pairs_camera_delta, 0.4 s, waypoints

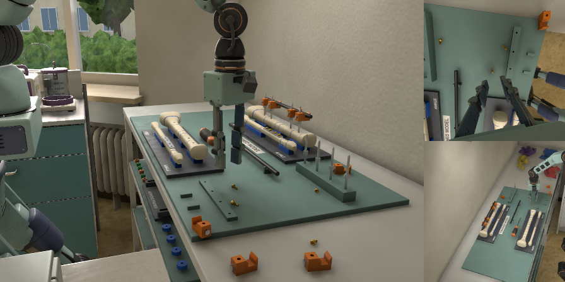R 35 32 829, 0 96 30, -77 19 -61, 34. Base. Camera 357, 0 -96 -29

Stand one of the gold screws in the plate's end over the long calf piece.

position x=+5 y=+20 z=+0 rotation rx=+0.0 ry=+3.5 rz=+0.5 | base forward=+0 left=+0 turn_left=+0.0
